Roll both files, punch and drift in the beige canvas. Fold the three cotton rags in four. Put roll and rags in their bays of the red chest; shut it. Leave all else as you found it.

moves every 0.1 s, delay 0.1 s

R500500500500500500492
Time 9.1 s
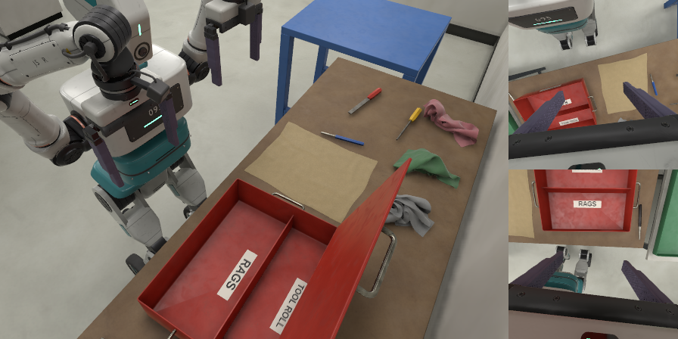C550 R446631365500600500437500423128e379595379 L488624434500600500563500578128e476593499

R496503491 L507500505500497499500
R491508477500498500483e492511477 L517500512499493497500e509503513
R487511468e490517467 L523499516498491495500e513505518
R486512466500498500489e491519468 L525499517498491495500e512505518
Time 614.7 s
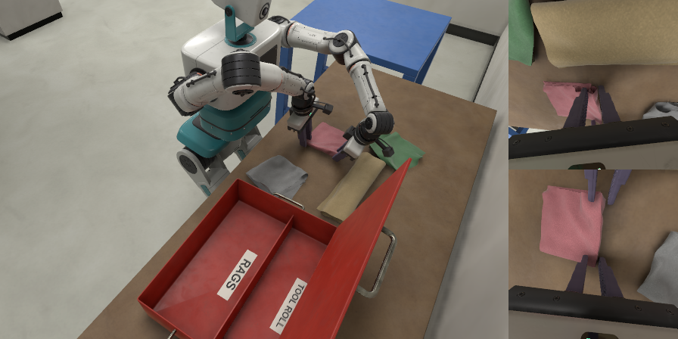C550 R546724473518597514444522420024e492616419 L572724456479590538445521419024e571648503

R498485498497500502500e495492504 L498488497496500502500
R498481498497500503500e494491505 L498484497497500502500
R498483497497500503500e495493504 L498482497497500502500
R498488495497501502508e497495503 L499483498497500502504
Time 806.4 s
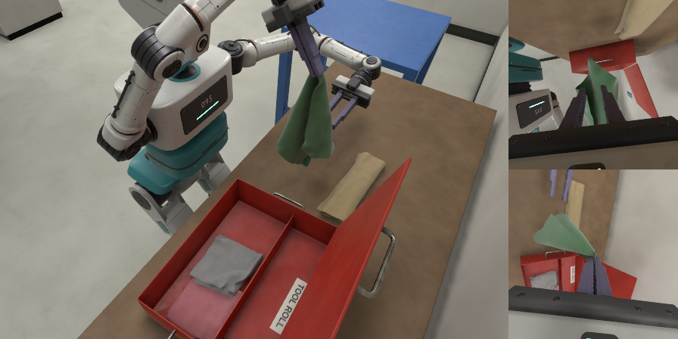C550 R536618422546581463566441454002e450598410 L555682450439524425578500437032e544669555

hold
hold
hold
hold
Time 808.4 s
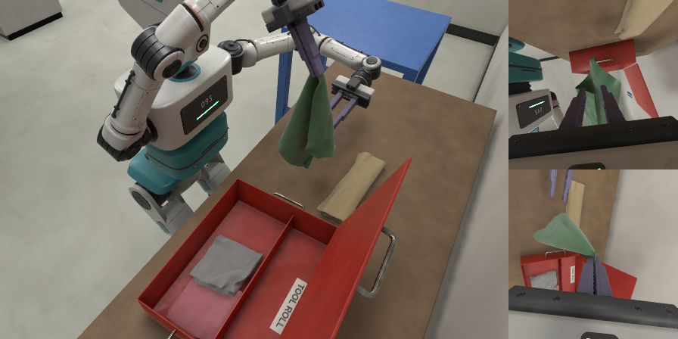C550 R536618422546581463566441454002e450598410 L555682450439524425578500437032e544669555

hold
hold
hold
hold
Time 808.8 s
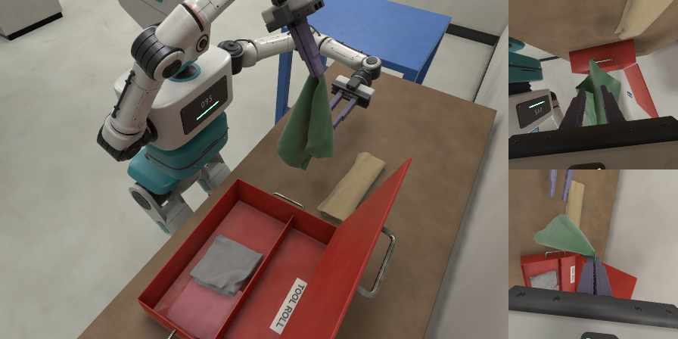C550 R536618422546581463566441454002e450598410 L555682450439524425578500437032e544669555

hold
hold
hold
hold
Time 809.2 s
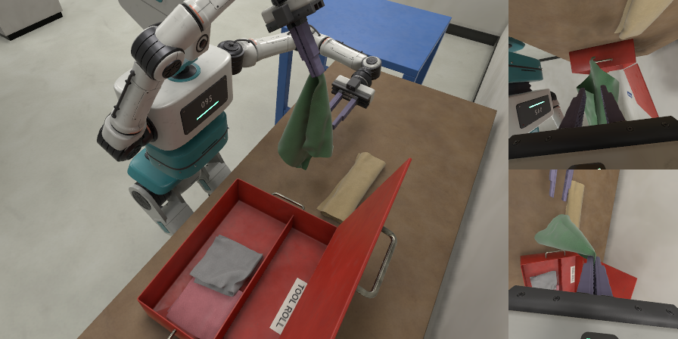C550 R536618422546581463566441454002e450598410 L555682450439524425578500437032e544669555

hold
hold
hold
hold
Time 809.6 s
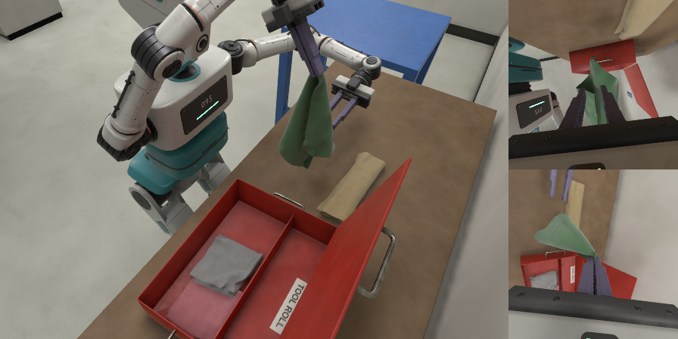C550 R536618422546581463566441454002e450598410 L555682450439524425578500437032e544669555

hold
hold
hold
hold
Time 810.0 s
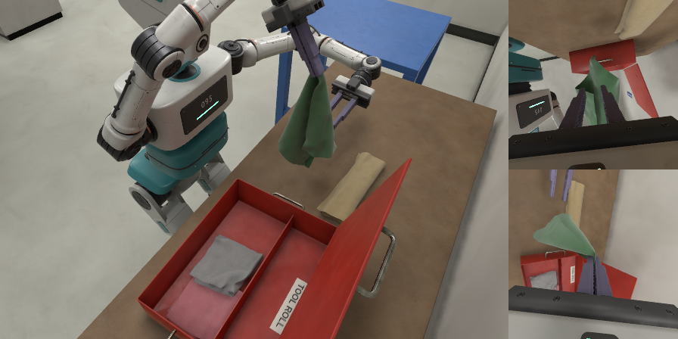C550 R536618422546581463566441454002e450598410 L555682450439524425578500437032e544669555

hold
hold
hold
hold
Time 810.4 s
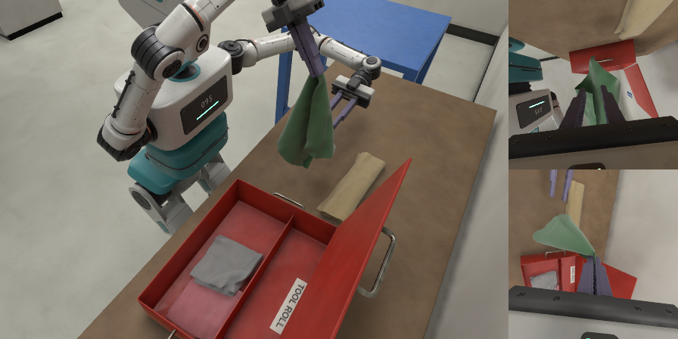C550 R536618422546581463566441454002e450598410 L555682450439524425578500437032e544669555

hold
hold
hold
hold
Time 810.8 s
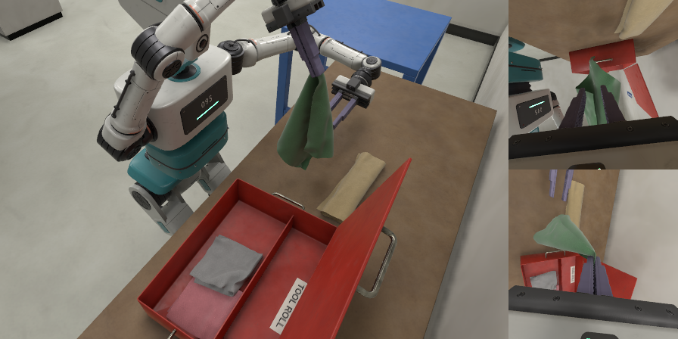C550 R536618422546581463566441454002e450598410 L555682450439524425578500437032e544669555

hold
hold
hold
hold
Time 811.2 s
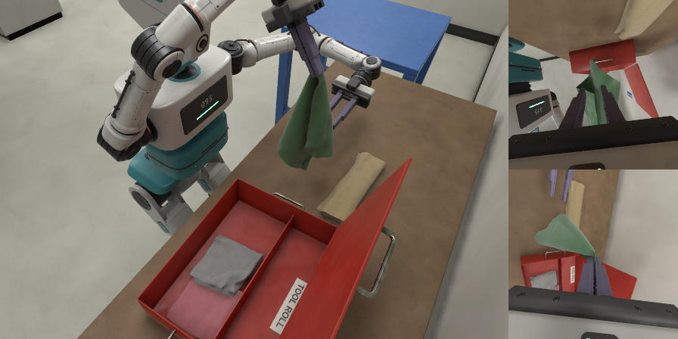C550 R536618422546581463566441454002e450598410 L555682450439524425578500437032e544669555

hold
hold
R500500500500494500500
R500500501500488500500
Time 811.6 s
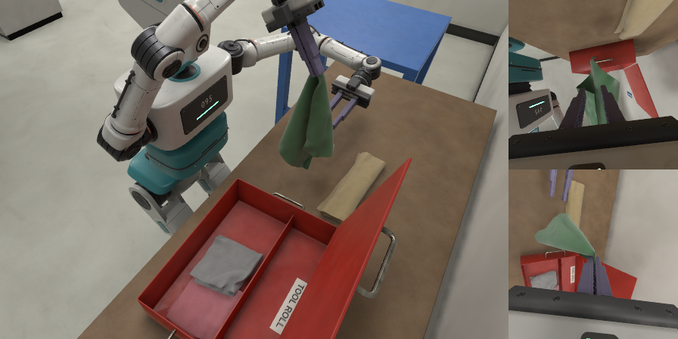C550 R536618422546581463566441454002e450598410 L555682450439524425578500437032e544669555

R499500500500486500500
R499500501500486500500
R499500501501486500500
R499500501501486500500e492501482
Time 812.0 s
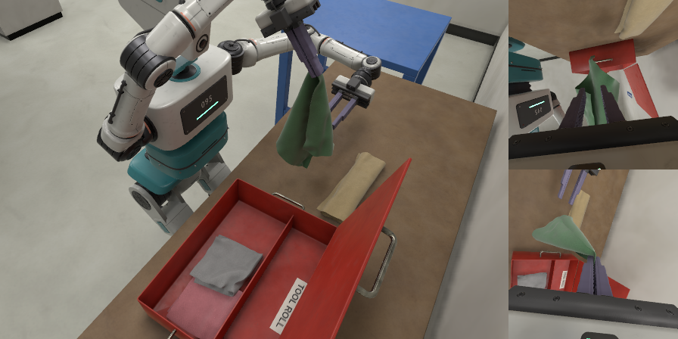C550 R536618423553581474575441470002e447598401 L555682450439524425578500437032e544669555

R498500501500486500500 L500500500
R498499501500486500500
R498500501500487500500
R498501501500487500500
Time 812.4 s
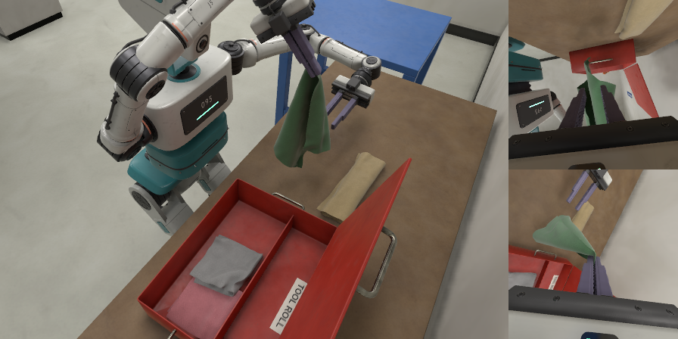C550 R535618423557581486580441486002e444599393 L555682450439524425578500437032e544669555

R498500501500486500500
R498499501501486500500
R498500501501486501500
R498500501500486501500e499505488
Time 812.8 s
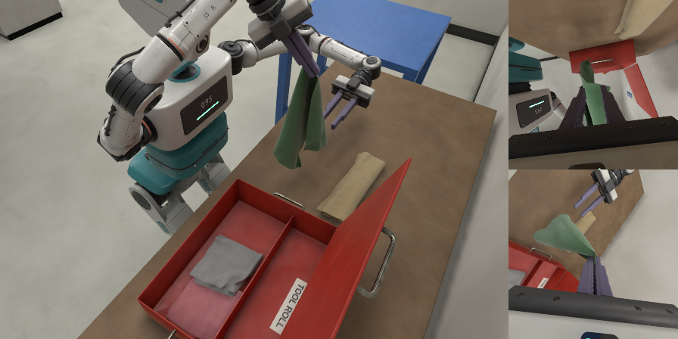C550 R534618423559581499581441503002e443601385 L555682450439524425578500437032e544669555

R498500501500487500500
R498500502500487500500
R499500502500486500500
R500500502500487500500
